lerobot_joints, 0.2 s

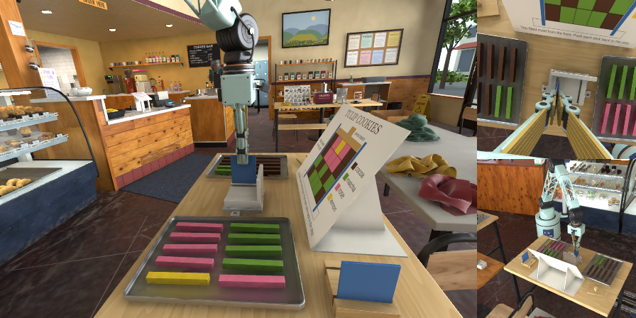R joints -19 35 96 0 49 53, 780 262 133, 0 0 -100, -56 -83 0, 2. Torso joints 58. Base. Camera 489 -356 367, 38 86 -33, 90 -42 -5
{"j1.pos": -19.2, "j2.pos": 35.0, "j3.pos": 95.7, "j4.pos": 0.2, "j5.pos": 49.4, "j6.pos": 52.9, "grip.pos": 1, "t1.pos": 58.1, "forward.pos": 0.0, "left.pos": 0.0, "turn_left.pos": 0.0}

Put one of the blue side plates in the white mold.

{"j1.pos": -19.3, "j2.pos": 35.4, "j3.pos": 95.8, "j4.pos": 0.2, "j5.pos": 48.8, "j6.pos": 53.0, "grip.pos": 0, "t1.pos": 58.0, "forward.pos": 0.1, "left.pos": 0.1, "turn_left.pos": 0.0}
